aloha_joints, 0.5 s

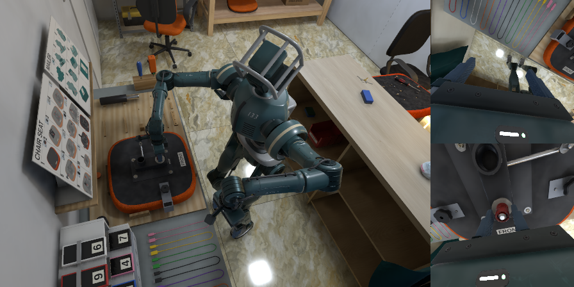R joints 84 36 -90 96 84 -87 75, 481 -145 152, 1 -1 -100, -26 -97 1, 38. L joints -29 129 36 89 124 -91 22, 449 366 385, 0 0 -100, 0 -100 0, 110. Torso joints 450. Base. Camera 732 640 1277, -37 -50 -78, -85 52 7
[-0.507, 2.258, 0.635, 1.559, 2.159, -1.587, 0.375, 1.00, 1.465, 0.620, -1.569, 1.669, 1.464, -1.523, 1.311, 0.35, 0.450, 0.000, 0.000, 0.000]

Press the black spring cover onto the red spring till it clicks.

[-0.506, 2.259, 0.635, 1.560, 2.159, -1.587, 0.376, 1.00, 1.523, 0.678, -1.526, 1.699, 1.494, -1.586, 1.290, 0.35, 0.450, 0.000, 0.000, 0.000]
